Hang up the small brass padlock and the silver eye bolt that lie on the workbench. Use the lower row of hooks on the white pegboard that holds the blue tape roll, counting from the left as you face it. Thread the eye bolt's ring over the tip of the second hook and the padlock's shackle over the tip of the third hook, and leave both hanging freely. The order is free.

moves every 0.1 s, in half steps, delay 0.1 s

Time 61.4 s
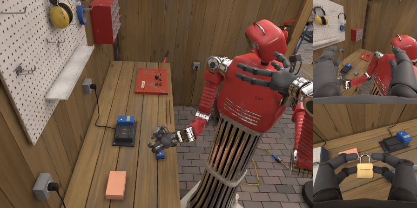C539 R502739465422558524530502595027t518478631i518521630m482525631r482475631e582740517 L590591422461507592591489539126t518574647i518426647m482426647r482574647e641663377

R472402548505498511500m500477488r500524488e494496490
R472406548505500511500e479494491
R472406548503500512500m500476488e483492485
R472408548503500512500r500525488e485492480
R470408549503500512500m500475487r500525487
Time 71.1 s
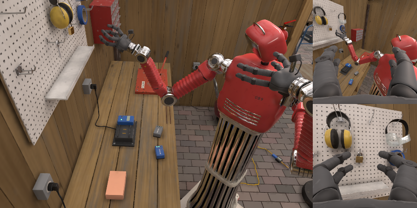C539 R436616545413455519521500598063t518461640i518539640m482539640r482461640e527714538 L590591422461507592591489539126t518574647i518426647m482426647r482574647e641663377

done
